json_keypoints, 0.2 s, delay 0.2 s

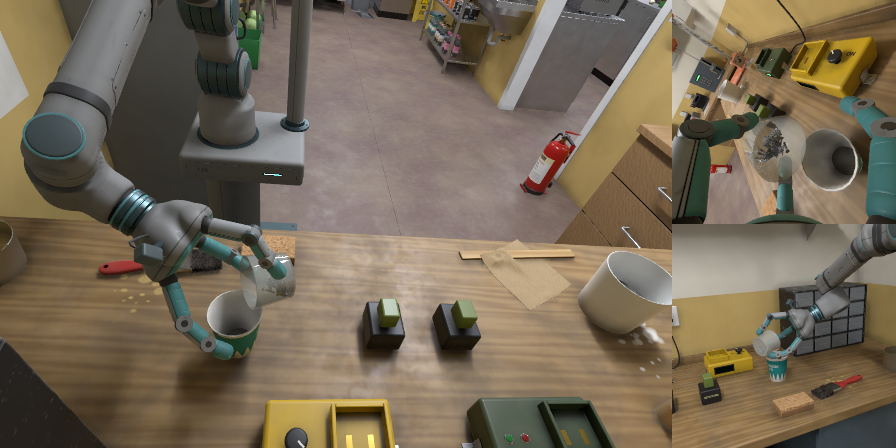R 656 139 153, 26 84 -47, 2 -49 -87, 110, tips 0 -50 178, 81 47 179, -43 28 181. Camera 989 174 609, -72 14 -68, 6 99 13
{"arm": {"points": [625.7, 37.5, 209.1, 655.4, 170.7, 209.3, 657.5, 106.9, 96.0], "thumb": [0.0, -49.5, 178.5], "index": [81.0, 46.7, 178.9], "middle": [-43.3, 27.8, 180.8]}}

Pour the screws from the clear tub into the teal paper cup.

{"arm": {"points": [630.7, 24.5, 188.3, 668.5, 151.6, 199.5, 653.3, 113.6, 92.0], "thumb": [0.0, -45.4, 177.9], "index": [81.2, 46.7, 178.9], "middle": [-39.6, 22.8, 179.6]}}
